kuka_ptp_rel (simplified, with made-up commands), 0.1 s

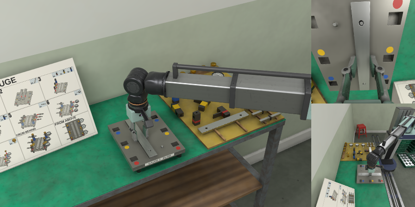R joints 43 87 178 178 0 -87 48, 643 -559 58, 0 0 -100, 100 -2 0, 30. Torso joints 702. Base. Camera 1013 339 926, -35 -72 -60, -89 46 -3

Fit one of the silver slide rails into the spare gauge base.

PTP_REL {A1 0.01, A2 -0.01, A3 -0.5, A4 -0.5, A5 0.16, A6 0.21, A7 -0.02}
GRIP(44.5)
